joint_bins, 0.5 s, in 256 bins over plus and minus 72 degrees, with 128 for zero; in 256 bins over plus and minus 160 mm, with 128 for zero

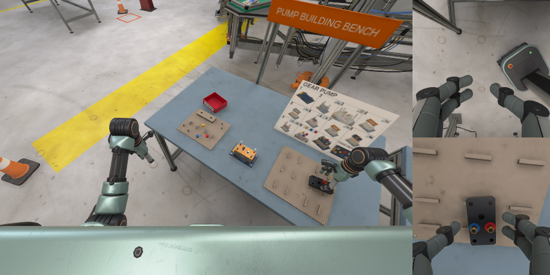R joints -14 58 86 59 -74 24, 357 -553 69, 0 1 -100, 88 -47 0, 62, tips 0 -40 145, 12 39 147, -12 39 147. L joints 7 9 105 9 -112 53, 445 278 122, 0 0 -100, -63 -77 0, 25, tips 0 22 145, 12 -21 147, -12 -20 147. Torso joints 886. Base. Head 0 56. Camera 123 -2 777, 56 0 -83, 0 -100 0

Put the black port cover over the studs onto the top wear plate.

129 126 123 127 130 124 127 128 128 128 128 128 128 128 128 128 128 128 128 128 128 128 51 128 128 128 128 128 128 128 128 128 128 128 128 128 128 128
